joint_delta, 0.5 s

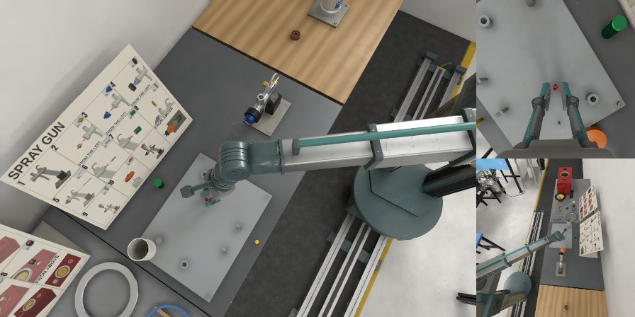R joints 56 83 160 160 10 -62 153, 561 -687 33, 33 -21 -92, -53 -85 0, 19. Torso joints 655. Base. Camera 653 -533 856, -27 -16 -95, -51 86 0

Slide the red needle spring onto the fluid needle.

R500499500500500501500488 B500500500
